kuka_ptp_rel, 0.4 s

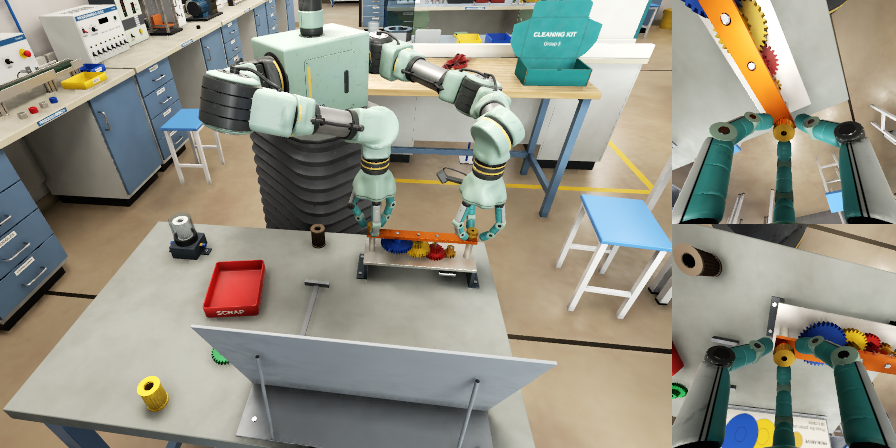R joints 108 32 -115 116 -107 83 -150, 437 -137 136, 0 0 -100, 90 44 0, 30, tips 0 -23 147, 20 12 147, -20 11 147. L joints 83 6 -77 61 -143 120 152, 598 21 137, 0 0 -100, -76 65 0, 30, tips 0 23 146, 20 -11 147, -21 -11 147. Torso joints 358. Base. Camera 960 -619 687, -64 46 -61, 60 80 -3

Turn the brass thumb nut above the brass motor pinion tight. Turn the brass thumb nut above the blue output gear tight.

R: GRIP(7.2)
R: SET_thumb({thumb_x 0.0, thumb_y 6.7, thumb_z 0.1})
R: SET_index({index_x -5.1, index_y -3.0, index_z 0.0})
R: SET_middle({middle_x 4.6, middle_y -2.5, middle_z 0.1})
L: PTP_REL {A1 0.02, A2 0.01, A3 -0.03, A4 0.01, A5 0.05, A6 -0.03, A7 0.03}
L: GRIP(7.6)
L: SET_thumb({thumb_x 0.0, thumb_y -5.4, thumb_z 0.5})
L: SET_index({index_x -5.8, index_y 3.5, index_z 0.0})
L: SET_middle({middle_x 4.9, middle_y 2.9, middle_z 0.0})
